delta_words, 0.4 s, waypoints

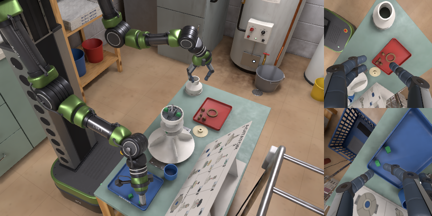R -78 914 436, 0 100 1, -21 -1 98, 57, tips 0 -17 145, 12 20 149, -12 93 135. L 180 779 970, 0 100 0, 100 0 8, 51, tips 0 34 146, 12 -33 146, -12 -33 146. Base. Camera 1722, 0 71 70, 100 0 0

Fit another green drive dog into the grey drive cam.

R right 1 down 20 tipnear 1 cw 1 close 1t500501500i500495498m500505497 L right 0 open 1t500500500i500501500m500500500 B500500500
